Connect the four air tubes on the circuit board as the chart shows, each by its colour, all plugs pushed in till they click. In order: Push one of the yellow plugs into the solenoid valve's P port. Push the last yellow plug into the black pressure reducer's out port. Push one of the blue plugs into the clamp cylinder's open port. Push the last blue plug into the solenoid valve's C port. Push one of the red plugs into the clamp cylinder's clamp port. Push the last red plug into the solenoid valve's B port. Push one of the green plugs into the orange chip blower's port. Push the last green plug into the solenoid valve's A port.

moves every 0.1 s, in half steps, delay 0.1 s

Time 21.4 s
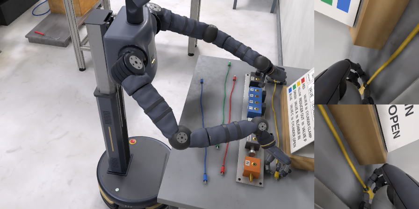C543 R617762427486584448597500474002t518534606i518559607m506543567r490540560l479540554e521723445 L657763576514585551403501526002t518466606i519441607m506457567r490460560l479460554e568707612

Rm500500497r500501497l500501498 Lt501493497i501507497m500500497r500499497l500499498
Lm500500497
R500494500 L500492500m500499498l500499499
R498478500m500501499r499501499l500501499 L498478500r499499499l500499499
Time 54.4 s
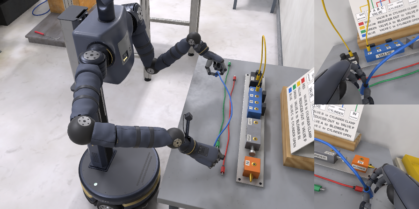C543 R552741435528590532591486460003t517534606i519559608m506545562r490544555l478542551e439681416 L574741563509590458401514508003t518466606i519442608m506455562r490457556l478458551e491756608

R527496521533510486500 L536494466464490502500e506498502
R535498524533510486500 L540496460464488504500t500493497i501509495e512496503
R544498530533512486500 L544498452466488504500e518492505
R552498538531512488500 L545500440466488506500t501491496i502511494e524490505
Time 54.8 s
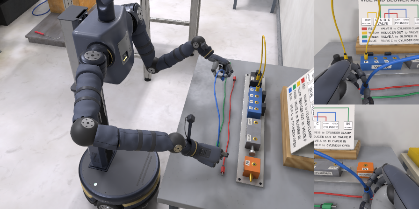C543 R559740441542574553585488449003t517534606i519559608m506545562r490544555l478542550e444684417 L583739553511574434401512496003t517466606i518442608m506455562r490457556l478458551e494754609

R556500547530512491500 L547500428468488506500t501489495i502512493e534486500
R567500553522514495500 L550500419476486505500t502488493i503514491e546482490
R573500553514518499500t501508496i501492495 L554500415488484505500t502486493i504515490e555474477
R575498554506518502500 L550498413496482502500t502484492i504517489e561468469
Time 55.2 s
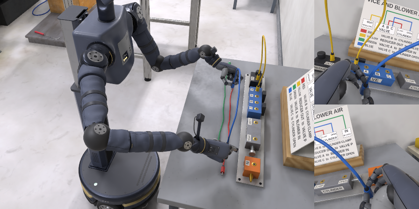C543 R573739452551561561579494440003t517534606i519559608m506545562r490544555l478542550e455697421 L594739536515561422401505485003t518466606i518442608m506455562r490457556l478458551e504750607

R571500553502518502500t502509495i502490494r500500501 L542498418500482502500e558464467
R554498541500514502500t501511494i502488493 L529498439502488502500t501483491i504518488e547470476
R531498529t502513493i503487492 L518498461502492502500e531476486
R513498515t501512494i503488493 L507498482500496500500e516488495
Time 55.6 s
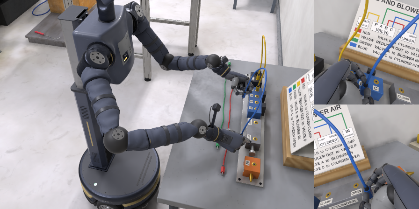C543 R587740461556560557572497431003t518534605i518559607m506545562r490543556l478542551e466704427 L602739521521561424403503475002t518466606i518442608m506455562r490457556l478458551e514744602

R502498504500502500500t500507497i502492496r500500499 L500498494t501487494i503515491
Rt500506498i501493496 Lt500492497i502511494m500500499r500499499
Lt500493498i502509495
Lt500493497
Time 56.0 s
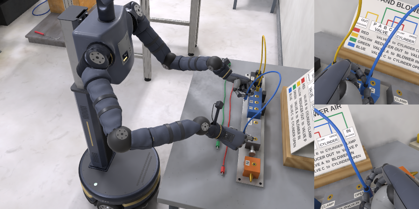C543 R588739462557560556572497430003t518534606i519559607m506545562r490543556l478542551e467705428 L603739519522561424403503474003t518466606i518442608m506455562r490457555l478458551e515743602

Lm500500501
hold
hold
hold
